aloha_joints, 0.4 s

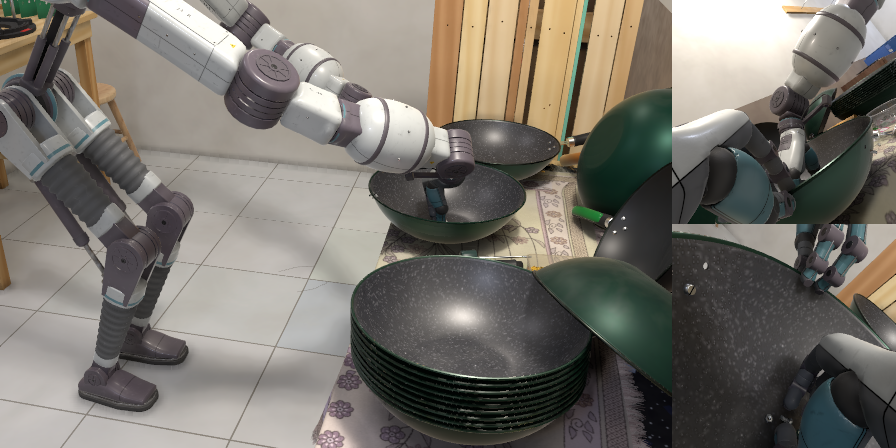R joints 88 6 -79 38 105 -58 -94, 815 92 554, 10 4 -99, -29 96 1, 7, tips 24 38 133, 26 78 135, 9 54 93. L joints 42 51 -41 97 -22 13 66, 699 195 656, 49 -46 -74, -54 51 -67, 0, tips 22 -54 151, 30 -71 153, 6 -73 154. Torso joints 393. Base. Camera 923 -1478 1347, -20 87 -46, 97 23 2
[0.735, 0.885, -0.713, 1.685, -0.381, 0.226, 1.156, 0.00, 0.022, -0.054, 0.151, 0.030, -0.071, 0.153, 0.006, -0.073, 0.154, 1.543, 0.098, -1.384, 0.663, 1.832, -1.019, -1.633, 0.06, 0.024, 0.038, 0.133, 0.026, 0.078, 0.135, 0.009, 0.054, 0.093, 0.393, 0.000, 0.000, 0.000]

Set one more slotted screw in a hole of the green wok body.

[0.734, 0.883, -0.712, 1.684, -0.381, 0.227, 1.155, 0.00, 0.024, -0.071, 0.144, 0.030, -0.055, 0.146, 0.006, -0.067, 0.151, 1.543, 0.099, -1.385, 0.666, 1.830, -1.019, -1.631, 0.03, 0.024, 0.042, 0.133, 0.026, 0.074, 0.135, 0.009, 0.054, 0.092, 0.393, 0.000, 0.000, 0.000]
